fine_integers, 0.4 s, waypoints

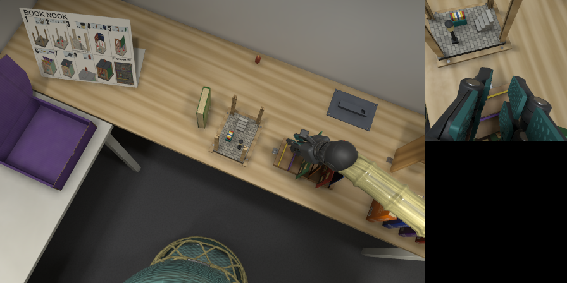R 644 -207 232, 32 39 -86, 76 -65 -1, 20. Base. Camera 251 -23 1332, 28 8 -96, 27 -96 0
64376,-20709,23205,-25693,-11734,-6932,2033,0,0,0

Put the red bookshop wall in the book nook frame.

64083,-27369,23134,-29085,-6631,-5590,2033,-5,0,-5
